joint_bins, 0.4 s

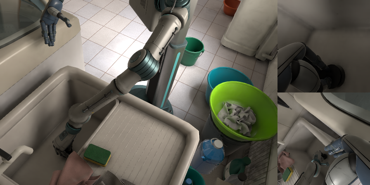R joints 141 14 38 103 16 -17 57, 533 120 1012, -17 92 -35, 77 -10 -63, 93, tips 15 -10 122, 21 103 119, 4 105 123, -13 105 119, -28 101 98. L joints 72 40 56 56 41 29 -120, 627 378 578, -6 18 -98, -99 -15 3, 7, tips 14 -35 122, 22 -58 122, 4 -56 123, -12 -52 120, -27 -54 107. Torso joints 741. Camera 603 864 1566, -34 -53 -78, -90 42 11

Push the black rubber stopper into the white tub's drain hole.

128 128 128 128 128 128 128 255 128 128 128 128 128 128 128 128 128 128 128 128 128 128 128 130 129 127 131 126 131 129 14 128 129 128 128 128 128 128 128 128 128 128 128 128 128 128 128
